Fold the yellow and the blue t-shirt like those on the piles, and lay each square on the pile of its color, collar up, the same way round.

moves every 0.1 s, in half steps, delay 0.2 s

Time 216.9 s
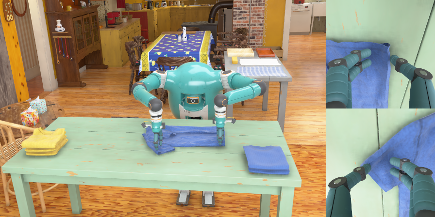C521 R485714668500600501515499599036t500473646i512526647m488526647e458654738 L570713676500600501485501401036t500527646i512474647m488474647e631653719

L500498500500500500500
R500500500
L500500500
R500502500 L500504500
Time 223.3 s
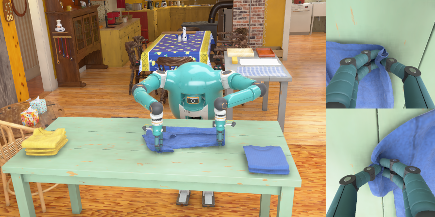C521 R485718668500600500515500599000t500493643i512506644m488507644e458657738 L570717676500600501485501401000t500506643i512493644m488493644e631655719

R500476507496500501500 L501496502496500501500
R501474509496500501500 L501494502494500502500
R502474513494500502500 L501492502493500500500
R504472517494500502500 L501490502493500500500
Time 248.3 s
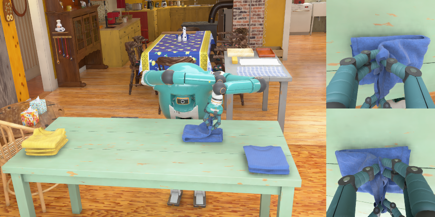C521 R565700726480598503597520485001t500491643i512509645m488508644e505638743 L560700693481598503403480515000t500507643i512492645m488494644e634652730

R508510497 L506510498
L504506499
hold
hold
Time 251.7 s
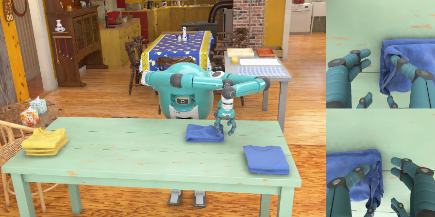C521 R584706724494600501599506485041t500470645i512528647m488528647e517646748 L579706690494600500401494515040t500529645i512472647m488472647e641652736

R507476500499500496500t500496500m500504500 L506476498501500494500
R506480501498500494500t500496500i500504500m500504500e492478499 L504480499500500493500t500504500i500495500m500495500
R502484499498500494500e489482495 L503486500t500503500
R500490500 L500492500
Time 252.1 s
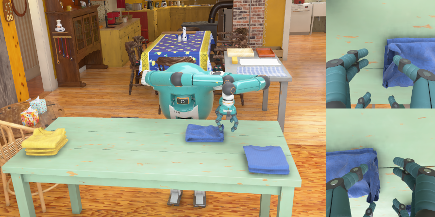C521 R586701723498600501599502485050t500466645i512533646m488533647e518644749 L582700690498600500401498515049t500534645i512468647m488467647e641650736

R500498500
hold
L500500500499500498500
hold
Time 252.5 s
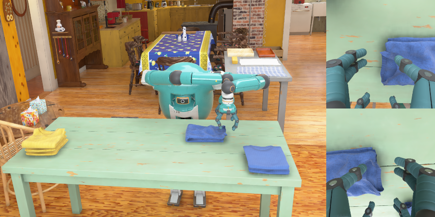C521 R587699723500600500599500485054t500464645i512535646m488535647e516641748 L582699690499600500401499515054t500536645i512465647m488465647e641649736

hold
hold
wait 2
R493502500 L491502501
R481506501t500499500i500501500m500501500 L483506500501500502500t500501500i500499500
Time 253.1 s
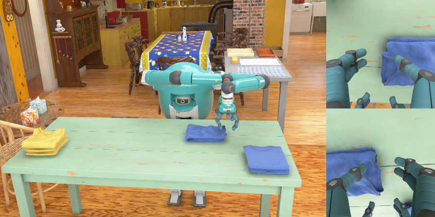C521 R587699723500600500599500485054t500464645i512535646m488535647e516641748 L582699690500600499401500515054t500536645i512465647m488465647e641649736

R470510502501500502500 L473510500
R465514503 L467514499501498502500m500499500
R467516501500498503500i500501500m500501500 L467518499501498502500t500501500
R470518502t500499500i500501500m500501500 L473520500502500503500i500499500
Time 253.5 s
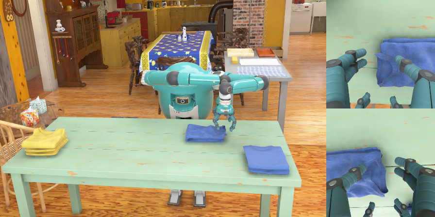C521 R582701724499600500599501485055t500463645i512535646m488535647e512641746 L577700690499600500401499515055t500537645i512464647m488465647e639650734

R478520501502500503500 L480522499501500504500m500499500
R486522500502500503500i500501500m500501500 L487522499
R494526502 L494524499
R497528500 L497528500
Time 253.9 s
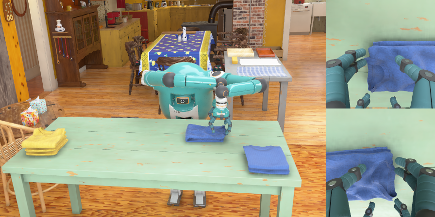C521 R576705724497600501599503486057t500462645i512536646m488536647e505642742 L572705690497600501401497514056t500537645i512464647m488464647e636653731

R500532500499500498500e498510497 L500530500
R500534500e496508498 L501532502500500497500
R500528500 L501528502e499506498
R500520500 L500518500
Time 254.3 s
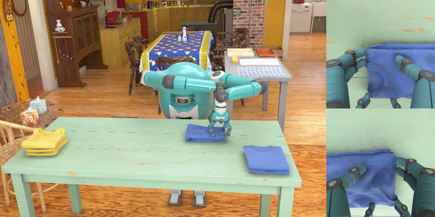C521 R575712724497600500599503486057t500462645i512536646m488537647e505645741 L572711690497600501401497514057t500537645i512464647m488463647e635655731

L500506500
R500504500
Lt500501500
hold
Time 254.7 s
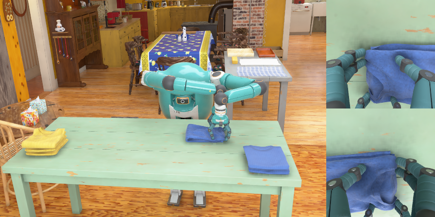C521 R575715724498600500599502486057t500462645i512537646m488537647e505647741 L571714690498600501401498514057t500537645i512464647m488463647e635656730

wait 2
L500504500
R500504500 L500506500t500501501
R500506500 L500506500
R500508500 L500506500
R500508500 L500508500
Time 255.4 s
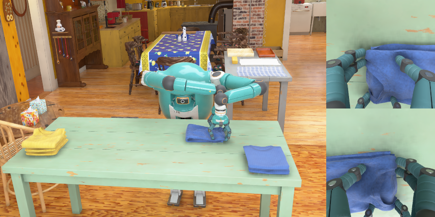C521 R575716724498600500599503486057t500462645i512537646m488537647e505647741 L571715690498600501401498514057t500538645i512464647m488463647e635656730

hold
R500506500t500500501
R500506500500500497500 L500508500
hold
R500508500
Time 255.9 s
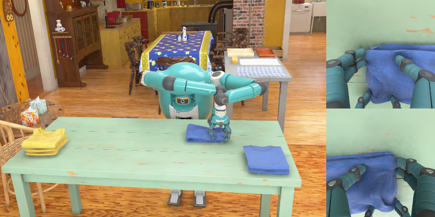C521 R575717724497600500599503486058t500462645i512537646m488537647e505647741 L571715690497600501401497514057t500537646i512464647m488463647e635657731

Lt500502500
Rt500501500i500499500m500499500 Lt500501500i500501500m500501500
R500506500t500504500i500497500m500497500 L500510500t500497500i500503500m500503500
Rt500510498i500493499m500493499 Lt500492499i500506499m500506499
Rt500516497i500488498m500488498 Lt500487498i500510499m500510499
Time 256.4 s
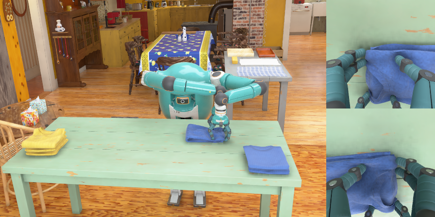C521 R575717724498600500599502486057t500462646i512536646m488537647e505647740 L571715690497600501401497514056t500537645i512464647m488464647e635657731

L503508500i500508499
R502506499t500511498i500491499m500491499 Lt500488498i500508499m500509499
R502506499t500505500i500495500 L504508499t500493499
R502506499t500502501i500498501m500497501 Lt500497501i500503500m500503500
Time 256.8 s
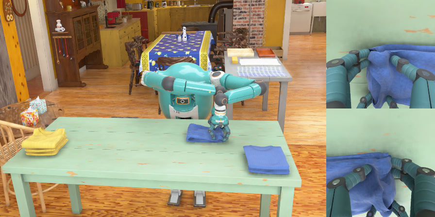C521 R575717724498600500599502486035t500475643i512526645m488526645e504648740 L571715690497600501401497515038t500527644i512472646m488472646e635657730

Rt500500501m500499501
R502508499t500500501 L503510500t500500501i500500501
Lt500500501
Rt500499501i500501500m500501500 L504508499t500501501i500499501m500500501
Rt500497501i500503500m500503500 Lt500504501i500497500m500498500
Rt500494502i500505501m500505501 Lt500506501i500495500m500496500
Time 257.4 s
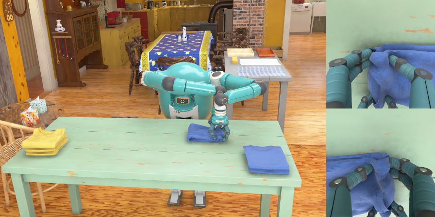C521 R575717724498600500599502486031t500476644i512524646m488524646e504648740 L571715690497600501401497514032t500525644i512475646m488475646e635657730

Rt500493502i500505501m500505501 Lt500506501i500495500m500495500
R500506500t500492501m500505500 Lt500506501
Rt500492501m500502500 Lt500506501
Rt500492501 L500510500t500507501
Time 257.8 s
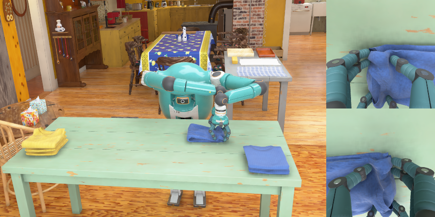C521 R576717724498600500599502486038t500474645i512529647m488529647e505648740 L571715690497600501401497514039t500527644i512471646m488471646e635657731

R497508500t500495502i500499500m500499500 Lt500505502i500500501m500501500
Rt500501500i500497499m500497499 Lt500499501i500502500m500503500
Rt500508499i500493499m500493499 L498508501t500491499i500508499m500508499
R499508498t500514497i500489498m500489498 Lt500485496i500513497m500513497
Ri500490498m500490498 Li500512497
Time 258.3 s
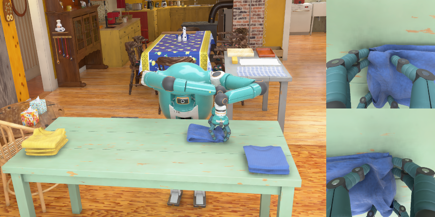C521 R576717724498600500599502486041t500471645i512529647m488530647e505648740 L571715690497600501401497514041t500528644i512470647m488471646e635657731

Rt500515496i500488497m500488497 Lt500487497i500510498m500510498
Rt500509498i500492498m500492498 L504508499t500495500i500504500m500505500
Rt500503500i500497500m500496500 Lt500500502i500501501m500502501
R500508500t500499502m500499501 L502508499i500499501
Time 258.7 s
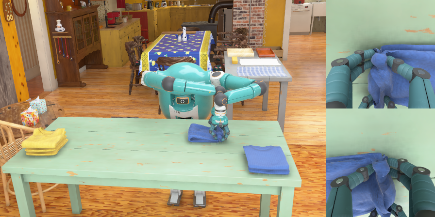C521 R575717724498600500599502486020t500482642i512519645m488520645e504648740 L571716690497600501401497514017t500516641i512482644m488481644e635657730

Rt500498502i500501501m500501501 Lt500502502i500498501m500501501
Rt500497502i500501501m500501501 Lt500503502m500500501
Rt500496502i500501501 Li500498501
Rt500494502i500503501m500502501 Lt500506502i500497501m500498500
R500508500t500492503i500505501m500504501 Lt500508503i500496501m500497501
Rt500491503i500505501 Li500496500m500496500
Rt500491503m500503501 Lt500509503i500497500
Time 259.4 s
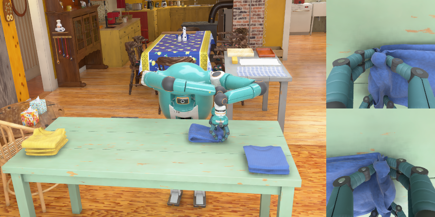C521 R575717724498600500599502486018t500484643i512519646m488520646e504648740 L571716690497600501401497514019t500516643i512481646m488480646e635657730

Rt500493503i500499500m500500501 Lt500508503i500501500m500501500
Rm500499500 L500508500t500509503i500501500m500501500
Lt500502502i500502500m500502500
R500508500t500493503i500499500m500498499 Lt500496500i500504499m500505499
Rt500494503 Lt500493498i500506498m500507498
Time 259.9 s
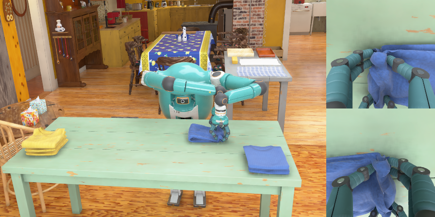C521 R576717724498600500599502486024t500481644i512522647m488523647e504648740 L571715690497600501401497514025t500519644i512478646m488477647e635657731

R497508500t500500501i500497499m500496499 Lt500487495i500511496m500512496
R497508500t500508498i500491498m500491498 Lt500487495i500511497m500513496
Rt500514495i500486496m500486496 Lt500490497i500508498m500510497
L503508500t500495500i500504500m500506499
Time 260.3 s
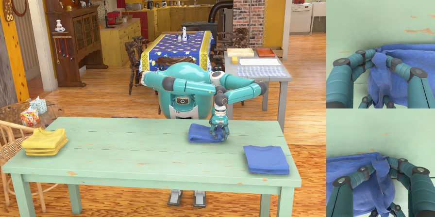C521 R575717724498600500599502486022t500482644i512521646m488521646e505648740 L571716690497600501401497515011t500512642i512485644m488483645e635657730

Rt500507498i500493498m500493498 Lt500499501i500501500m500503500
Rt500502500i500497500m500497500 L502508499t500501502i500500501m500502501
Rt500500501i500499500m500499500 L502510499t500502502i500499501m500501500
R500508500t500499501i500500501m500500501 Lt500503502i500499501m500501500
Lt500503502
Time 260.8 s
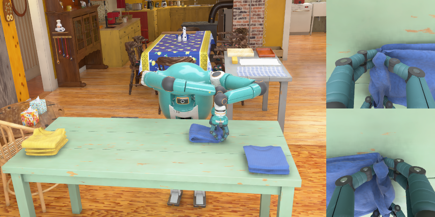C521 R575717724498600500599502486009t500487643i512514645m488514645e504648740 L571716690497600501401497514008t500510642i512486645m488484646e635657730

Rt500499501 Lt500506503i500499501m500499501
Rt500504500i500495499m500495499 L503508500t500503502i500501500m500501500
Rt500509497i500491497m500491497 Lt500497499i500506498m500507498
Rt500511496i500489496m500489496 L500510500t500490497i500511496m500512496
Ri500491496 Lt500490496i500511496m500512496
R503506500t500516493i500486494m500486494 Lt500486494i500513495m500515494
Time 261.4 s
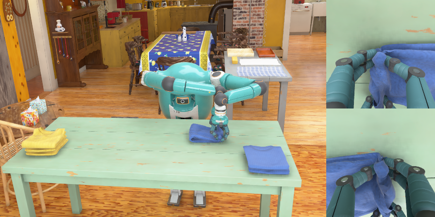C521 R575717724498600500599502486008t500488643i512514646m488513646e504648740 L571716690497600501401497514009t500511643i512486646m488484646e635657730

Rt500517492i500485494m500486494 Lt500484492i500514494m500516493
R502508499t500517492m500486494
Rt500517492i500485494 Li500514494
hold
Rm500485494 L504510499
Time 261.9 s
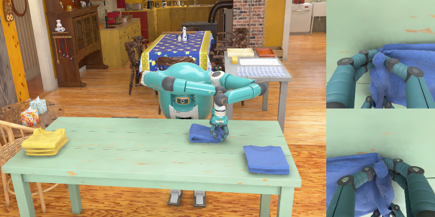C521 R575717724498600500599502486005t500490643i512512645m488512645e504648740 L571716690497600501401497515004t500509642i512489645m488486646e635657730

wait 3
R501502502 L502504499
R501496502 L502498499500498497500
R500486500 L500488500
R498476501500498497500 L497476500499500496500
R496470501t500517491 L497470500499500496500
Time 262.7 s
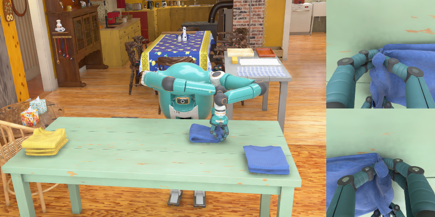C521 R575716724498600500599502486005t500490643i512512645m488512645e504648740 L571715690498600501401498514004t500508642i512489645m488486645e635657730

R496470501 L496470501500498497500
R496470501 L494470499
R494472502 L493472500
R492472503 L491472501
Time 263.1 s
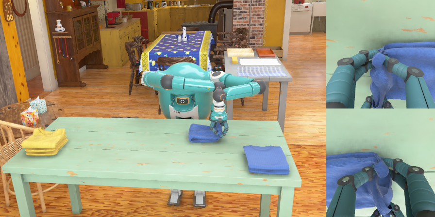C521 R575710724500600500599500487005t500490643i512512645m488511645e502645740 L570709690501600501401500513003t500508642i512489645m488486645e634655729

R491472501 L491472501
R491472501 L491472501
R490474503e488480501 L488474501
R491480501e490480503 L490480500
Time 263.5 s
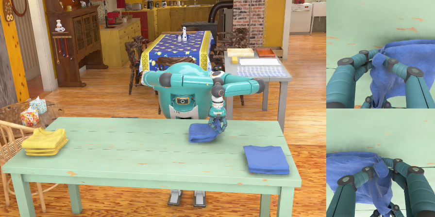C521 R573703724500600500599500487005t500490643i512512645m488511645e500641740 L569703690501600501401500513003t500508642i512489645m488486645e632653729

R493486500 L493486500
L496492501
hold
hold
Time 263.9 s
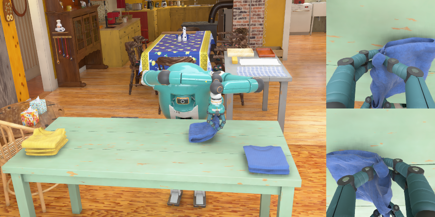C521 R571699725500600500599500487005t500490643i512512645m488511645e498638740 L567698690501600501401500513003t500508642i512489645m488486645e630651728

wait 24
R497494502 L497494500
R494488502 L493488500
R490482503 L490484503
R487480502 L490480503
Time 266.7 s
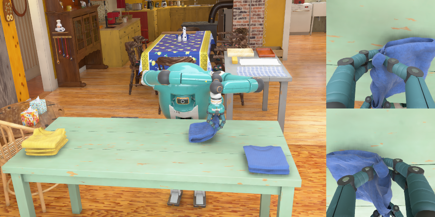C521 R571699725499600500599501487005t500490643i512512645m488511645e498637740 L567698690500600501401500513003t500508642i512489645m488486645e630651727

R484474502 L486474500
R481468504500498500500 L481468501498498501500
R476464505500498503500 L478464503500498503500
R473462504500498503500 L476460505500498503500
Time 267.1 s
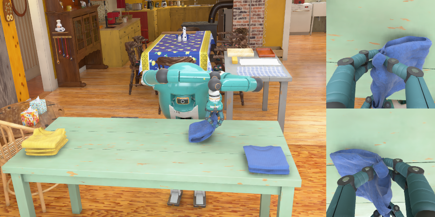C521 R568695725500600500599500487005t500490643i512512645m488511645e495635739 L564693691500600501401500513003t500508642i512489645m488486645e628649726

R471458504501496502500 L476456505501496502500
R469454505502494503500 L475454503501494502500e478476493
R469454505501494504500 L474456501500494503500e482466498
R469456505501494504500 L475458503501494504500e484462502
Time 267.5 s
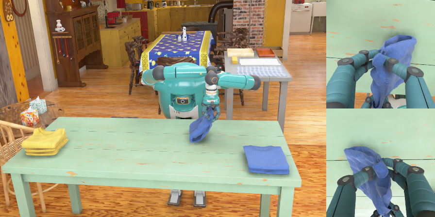C521 R562686726499600500599501489005t500490643i512512645m488511645e490630739 L559685692499600500401499511003t500508642i512489645m488486645e624646724

R468460503501494504500 L477460502501494504500e483470500
R468462500501494504500 L477462499501492504500
R468464496502490506500 L479464495499490506500
R465466493500486507500e483478507 L481464491499488506500
